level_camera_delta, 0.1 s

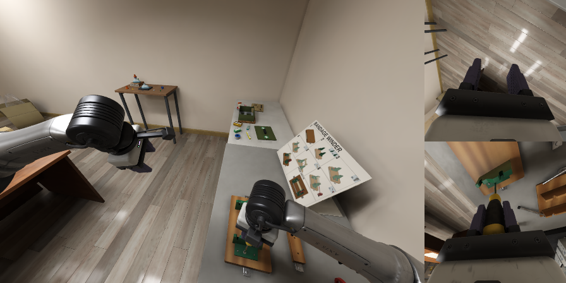R 116 465 166, -1 100 0, 88 1 -48, 30. L -192 285 296, 8 91 40, 4 40 -92, 52. Base. Head 29 37. Camera 654, 0 60 80, 100 0 0

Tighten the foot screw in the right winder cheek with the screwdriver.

R499503501500560499470 L500500500
